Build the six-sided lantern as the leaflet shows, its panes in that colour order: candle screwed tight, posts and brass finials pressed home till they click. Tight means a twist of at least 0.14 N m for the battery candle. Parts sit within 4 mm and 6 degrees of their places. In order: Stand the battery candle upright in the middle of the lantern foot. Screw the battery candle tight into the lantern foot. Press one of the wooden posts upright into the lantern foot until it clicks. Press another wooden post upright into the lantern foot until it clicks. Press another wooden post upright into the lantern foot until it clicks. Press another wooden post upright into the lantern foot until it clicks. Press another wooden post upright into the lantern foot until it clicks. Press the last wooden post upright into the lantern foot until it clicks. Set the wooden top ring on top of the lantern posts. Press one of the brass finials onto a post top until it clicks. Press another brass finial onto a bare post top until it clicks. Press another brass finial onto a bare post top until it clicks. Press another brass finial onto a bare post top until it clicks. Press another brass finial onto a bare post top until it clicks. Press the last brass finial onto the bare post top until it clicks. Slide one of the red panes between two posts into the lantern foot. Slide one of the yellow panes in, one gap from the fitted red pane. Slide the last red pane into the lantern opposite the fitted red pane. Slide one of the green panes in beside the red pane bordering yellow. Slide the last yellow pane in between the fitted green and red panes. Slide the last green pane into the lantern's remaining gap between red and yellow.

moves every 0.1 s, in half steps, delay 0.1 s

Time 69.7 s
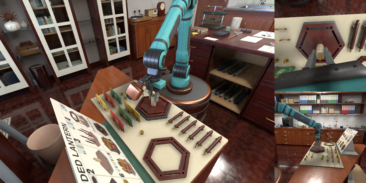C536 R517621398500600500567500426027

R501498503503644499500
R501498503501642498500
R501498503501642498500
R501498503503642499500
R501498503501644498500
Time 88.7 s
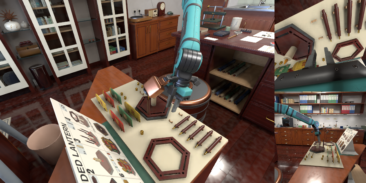C536 R535614371480597489550501414028

R533508486525492457500
R533508486525492457500
R533510486527490458500
R532512487527490458500
R528514490529490459500
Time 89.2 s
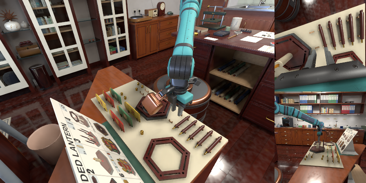C536 R542616368509599506556500417028

R524518492528492461500
R520522494524492466500
R517528496521494471500
R512530500515496481500
R506530502
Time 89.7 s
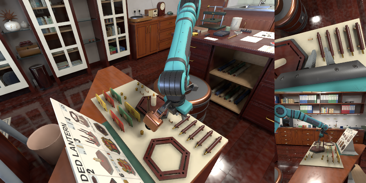C536 R546621366531592523560500420028

R503520502
R501512503
hold
hold
hold
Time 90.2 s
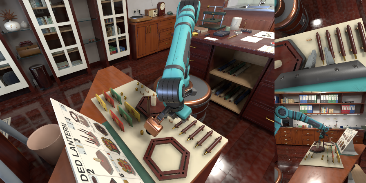C536 R547625366534591526561500420028

hold
R499514502
R499530502
R499538502
R499534502
R501524503
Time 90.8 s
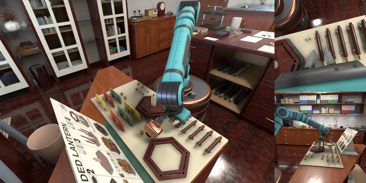C536 R546630365534591526561500420028

R500518504
hold
hold
hold
R499498502500500500472
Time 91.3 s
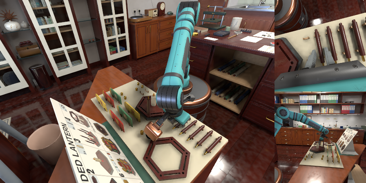C536 R546633366534591526561500420028

hold
hold
hold
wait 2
R501474503
R499452502498498503500
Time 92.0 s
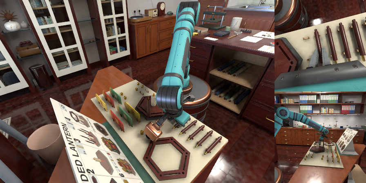C536 R546633366534591526561500420013

R496424502492492509500
R491410503485484516500
R484408506478476524500
R478410508474472529500
R474416511470472531500
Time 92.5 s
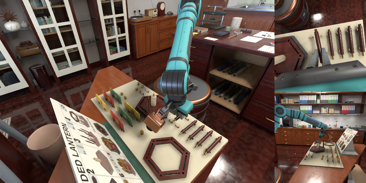C536 R545619366524595521567500426013

R468418513469472530500
R462422518467470529500
R458424521465470528500
R453428525464470527500
R449430527463470524500
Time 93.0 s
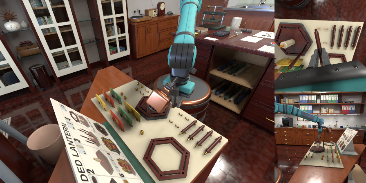C536 R538604368502600502581500441013

R446436532461470523500
R443442532463470521500
R441450536461470520500
R437456538459470519500
R436462540459470516500
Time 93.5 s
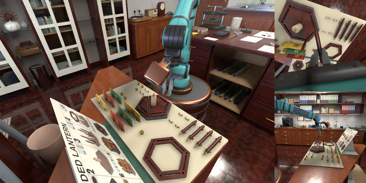C536 R529594373490597479590500457013

R434468543457472515500
R434474543458472513500
R433482545456472512500
R436490544457470511500
R436498544457470508500
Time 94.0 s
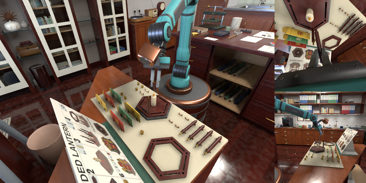C536 R516588381488586451597500476013

R438508544458470506500
R441516543457470503500
R445528541456472502500
R449536538457472501500
R458546532455472500500
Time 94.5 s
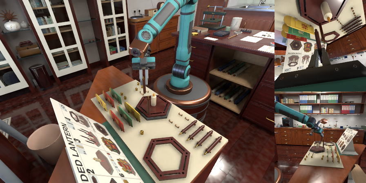C536 R503591390500566425600499498013

R464552527458472499500
R475562520462476499500
R482570512471480498500
R492564509
R498550503
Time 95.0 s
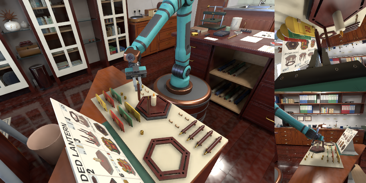C536 R497603395514545412599500515013

R501530503
hold
hold
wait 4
R503498499
hold
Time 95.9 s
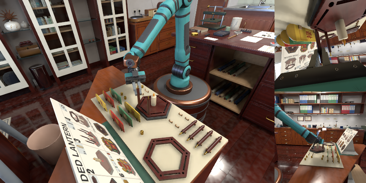C536 R497608395515543411599500517013

hold
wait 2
R503498499499500502500
R503502499
R503506499
R502508501
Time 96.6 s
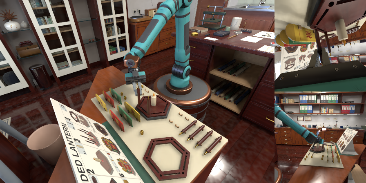C536 R497609394515543411599500517013

R502510501
R502510501
R502508501
R502508501
hold
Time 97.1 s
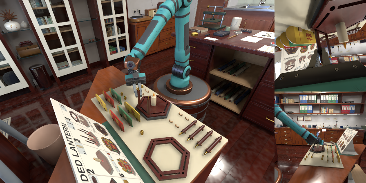C536 R497611394515543411599500517013

hold
hold
hold
R502504501
R502510501
R502516501
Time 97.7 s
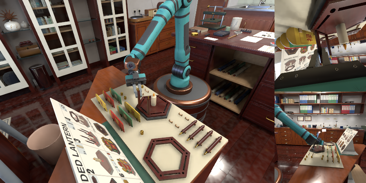C536 R497612394515543411599501517013

R502516501
R502514501
hold
R502506501
R502500501
R502496501
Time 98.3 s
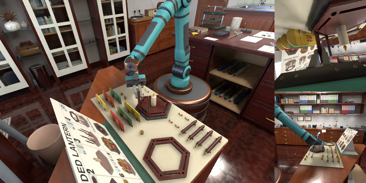C536 R497613395515541410599501517013

R502494501
R502492501
hold
hold
hold
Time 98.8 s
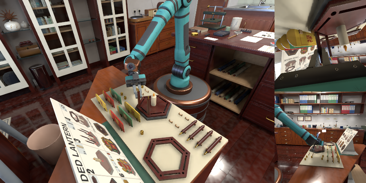C536 R497613395515543411599501517013

R502492501498500499515
hold
hold
R502500501
R501496510
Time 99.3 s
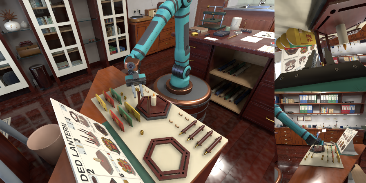C536 R497612395515543411599500517028

R497486527
R495470544502502501500
R494452553504504500500
R504438545513508501500
R515432529524516504500
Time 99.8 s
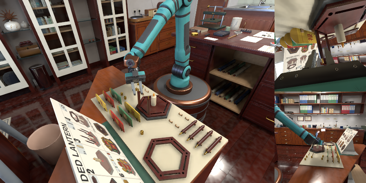C536 R497609400514543411599500516028

R532434506533522505500
R542442487540528504500
R549454472541530503500
R553464463542530501500
R556472458540530500500
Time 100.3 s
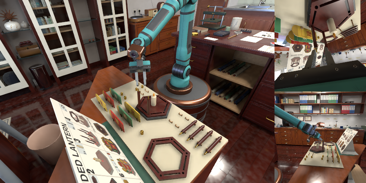C536 R502598401502561421600500503028

R556478453542530498500
R558486451541530496500
R556492450541530496500
R556496450540530493500
R557498449540530493500
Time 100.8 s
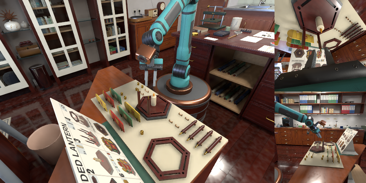C536 R513595392491581442599499483028

R559502450540530490500
R560506448541530488500
R561510449540530486500
R561512449539530484500
R561516449538530482500
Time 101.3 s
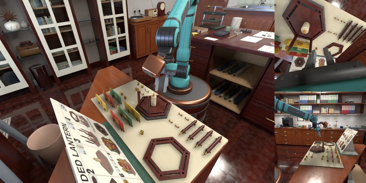C536 R524596381488594469593500463028

R560518451536530481500
R560522451537530479500
R560526451536528478500
R560530451534528477500
R559534453533528474500
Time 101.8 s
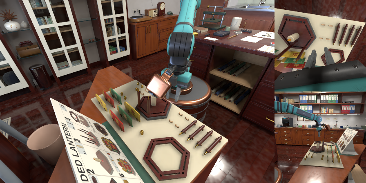C536 R536600371497600495584500445028

R557538456532528473500
R554544456533528471500
R551552462531528470500
R546558465530530469500
R536566473526526471500
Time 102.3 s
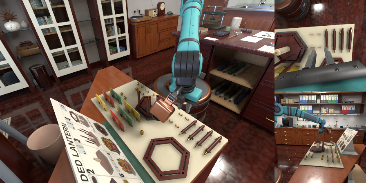C536 R547608362516597516572500430028

R526572481520522477500
R519570489514514483500
R510558495
R506538499503504495500
hold
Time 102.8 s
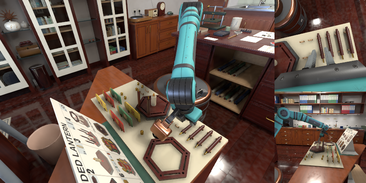C536 R553622357533591526561500421028

R501508503
hold
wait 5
R498496503
hold
hold
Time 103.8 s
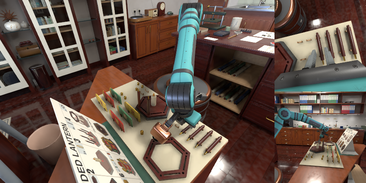C536 R553625357534591526561500420028

R499514502
R499530502
R499538502
R500534504
R500524504
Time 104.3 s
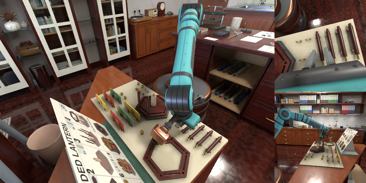C536 R553629358534591526561500421028

R501518503
R499512502
hold
hold
R501498503500500500472
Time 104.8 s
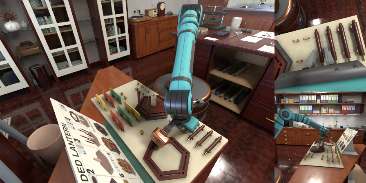C536 R552633358534591526561500421028

hold
hold
hold
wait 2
R499476502499500502500
R499456502496500502500
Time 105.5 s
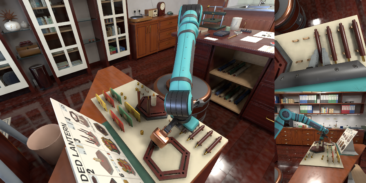C536 R553633358534591526561500421012

R495444504490500512500
R491444506481502521500
R485450509475504531500
R482456510472504536500
R477458514470504540500
